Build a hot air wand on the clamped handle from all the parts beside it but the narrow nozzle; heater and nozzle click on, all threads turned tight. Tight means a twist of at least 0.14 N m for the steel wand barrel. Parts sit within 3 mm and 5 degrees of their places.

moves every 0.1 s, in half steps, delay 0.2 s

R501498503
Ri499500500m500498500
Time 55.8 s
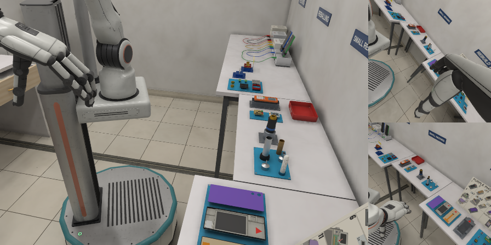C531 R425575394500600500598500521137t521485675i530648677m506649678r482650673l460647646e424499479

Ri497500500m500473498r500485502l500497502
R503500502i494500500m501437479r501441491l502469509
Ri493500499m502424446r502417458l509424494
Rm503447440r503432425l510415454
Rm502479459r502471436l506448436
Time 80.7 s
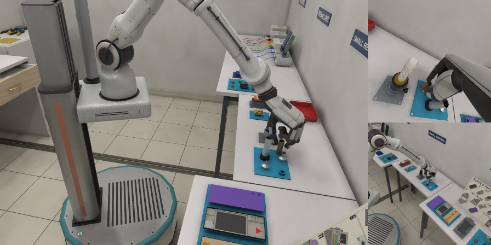C531 R595643449500600500591500458007t522547676i523588679m509562605r486557594l470555584e488514488

Rt500501500i500498500
R497488501t500503499i500495498m500500499r500500499
R497476501t500508497i501491496m500500496r500500496l500501497
R497458501t501512496i502488496m500500495l501500496
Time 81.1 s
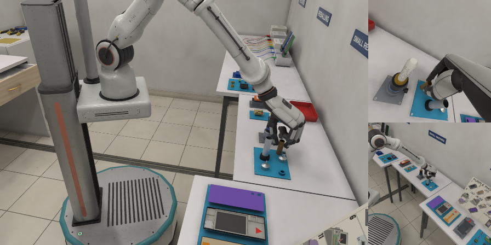C531 R595643449500600500591500458004t522548677i523586679m509562605r486557594l470555584e488514488

R498442503m500500495r500500496l501501496
R498422506i501489497m500500495r500500496l501501496
R497406512m500500496r500500496
R496398521i501488496m500500496r500501496l500501497
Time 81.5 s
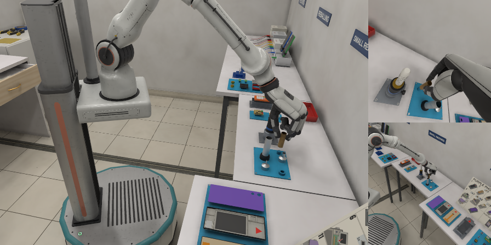C531 R595631449500600500591500458003t522549676i523585678m509562599r486557588l470556579e482509490

R495400530m500500496r500501496l500501497
R494404539
R493406548m500500496r499501496l500501497
R493414560
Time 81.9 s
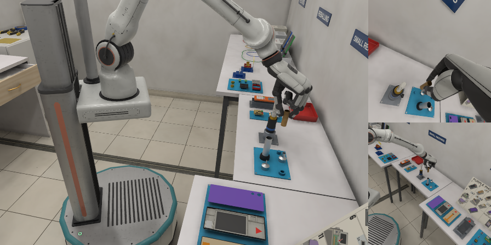C531 R594609455500600500591499458003t521549676i522584678m509562594r486557584l470558575e473502496

R492428566m500501496r499502498l500501498
R490452565
R490472557m500501498r500502499
R491496540
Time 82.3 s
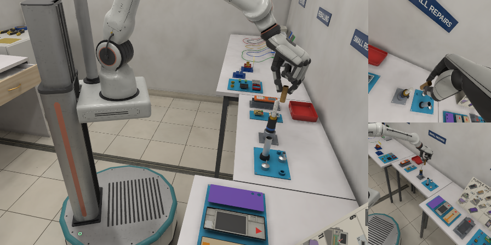C531 R593594468500600499591499458004t521549676i522584678m509563590r486559581l469559573e465498502

R493510522r500502499
R497514508
R499510502
R498506499
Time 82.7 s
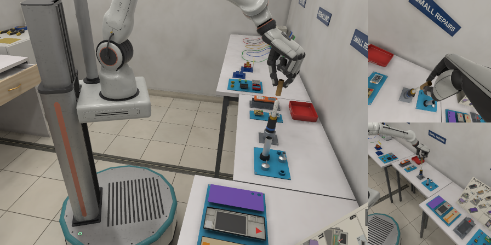C531 R592595474500600499591500458004t521549676i522584678m509564589r486561580l469559573e464498504

R498504499
hold
hold
hold
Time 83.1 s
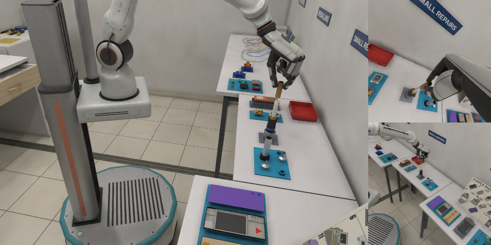C531 R592596474500600500591500458004t521549676i522584678m509564589r486561580l469559573e464498504

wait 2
R497504501501500498500
R497512501
R497514501499500497500
R499512502
R499512502
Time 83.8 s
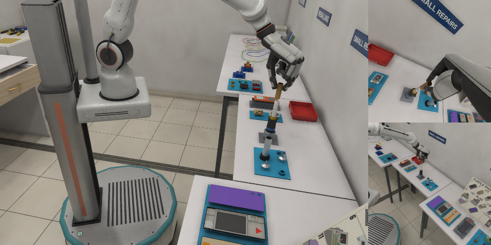C531 R592599474501600500591499458004t521549676i522584678m509564589r486561580l469559573e464498503

R498516499
R497522501
R497524501
R497528501
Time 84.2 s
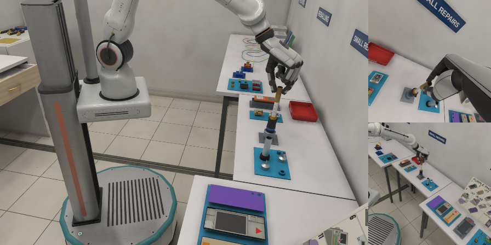C531 R592603474501600500591499458004t521549676i522584678m509564589r486561580l469559573e466498503

R498532499
R498536499
R497534501
R497530501
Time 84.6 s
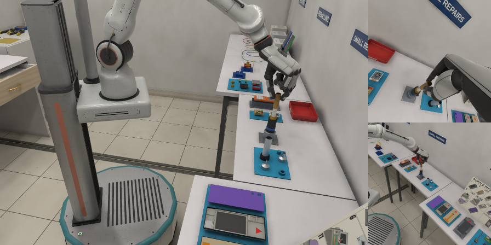C531 R592610474501600500591499458004t521549676i522584678m509564589r486561580l469559573e469500503

R499526502
R497518501
R497512501
hold
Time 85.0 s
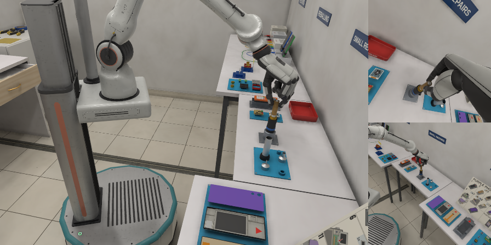C531 R592616474501600500591499458004t521549676i522584678m509564589r486561580l469559573e471501502

R497502501
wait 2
Rt500506499i501494499
R498498499500502500500t500499500i500499500
R498498499500500500500i500501500
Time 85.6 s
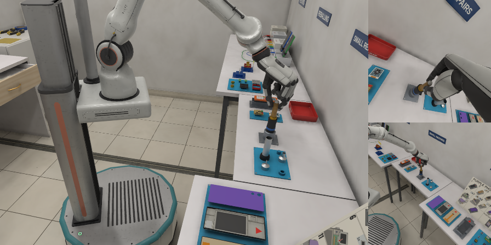C531 R592617474501600500591499458004t521549676i522584678m509564589r486561580l469559573e471501502

Rt500499500i500501500
Rt500499500i499502500
Rt500497500i499503500
R499492502t500491500i499509499m500499506r500497504l500499502
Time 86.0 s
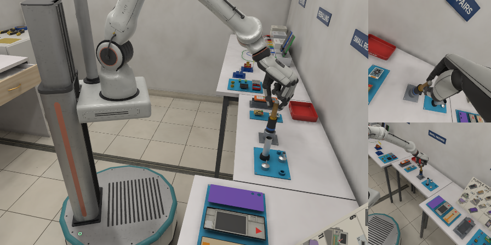C531 R592617474501600500591499458007t521547676i522586678m509564589r486561580l469559573e472501502

R499484502t500488500i499512500r500496505l501497508
R497468501i500509500m500498511r500498509l500499506
R497456501m500500506r500499507l500499503
R498454499i500501500m499501506r500498504l500500502
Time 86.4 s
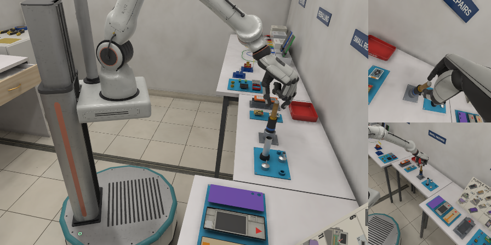C531 R592614474501600500591499458023t521536676i521598678m509562596r486557586l469557579e470500502

R498458499m499500503r500500503l501500502
R497470501m500500503r500500503l501500502
R497482501m500500503l500500502
Rm500500503r500500502l500500502
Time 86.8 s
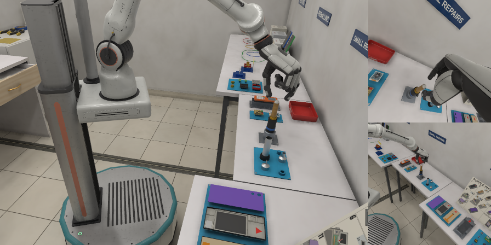C531 R592605474501600500591499458025t521534676i521599678m509562602r486557592l469557581e467499503

Rl500500502
R498498499
Rm500500501l501499501
hold
Rt500494501i500507501m500500506
Rt500480503i503523503m498507531
